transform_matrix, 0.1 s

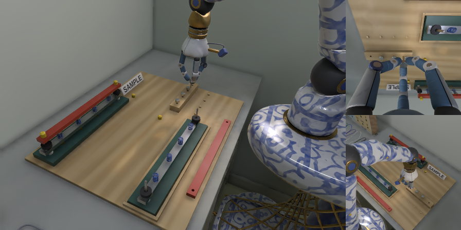R 460 21 149, 0 0 -100, 50 87 0, 11, tips 0 -13 146, 12 7 146, -12 7 146. Base. Camera 217 749 564, 31 -73 -61, -90 -43 6
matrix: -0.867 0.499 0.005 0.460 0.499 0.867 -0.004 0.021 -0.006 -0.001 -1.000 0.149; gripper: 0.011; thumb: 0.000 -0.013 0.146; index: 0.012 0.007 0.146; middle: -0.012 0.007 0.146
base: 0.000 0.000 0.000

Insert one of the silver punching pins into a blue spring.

matrix: -0.867 0.498 -0.001 0.437 0.498 0.867 0.000 0.073 0.001 0.000 -1.000 0.143; gripper: 0.000; thumb: 0.000 -0.001 0.140; index: -0.004 -0.002 0.137; middle: 0.004 -0.003 0.137
